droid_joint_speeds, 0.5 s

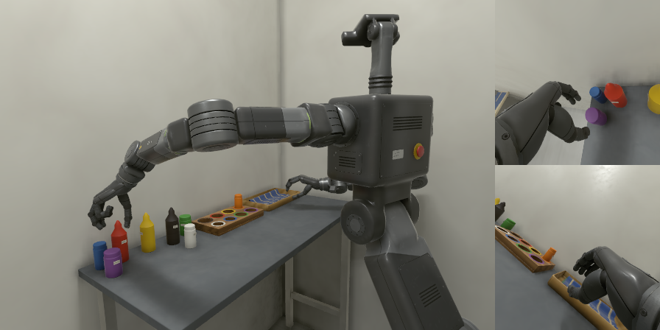R joints 21 42 -48 98 0 7 42, 492 -84 93, 55 54 -64, 45 45 77, 31, tips 15 24 124, 21 70 125, 4 70 125, -12 71 122, -28 73 109. L joints 66 97 -82 85 62 -51 59, 343 713 155, -1 0 -100, -55 -83 1, 58, tips 15 -10 124, 24 -83 125, 7 -83 125, -10 -40 65, -21 -39 60. Torso joints 391. Base. Camera -572 827 448, 84 -53 -16, -54 -84 -3

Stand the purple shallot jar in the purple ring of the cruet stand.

[0.00, 0.00, 0.00, 0.00, 0.00, 0.00, 0.00, 0.68, 0.000, 0.000, 0.000, 0.000, 0.000, 0.000, 0.000, 0.000, 0.000, 0.000, 0.000, 0.000, 0.000, 0.000, 0.000, -0.09, -0.10, -0.08, -0.19, -0.01, 0.18, 0.07, 0.39, 0.000, 0.000, 0.000, 0.000, 0.000, 0.000, 0.000, 0.000, 0.000, 0.000, 0.000, 0.000, 0.000, 0.000, 0.000, 0.000, 0.000, 0.000, 0.000]
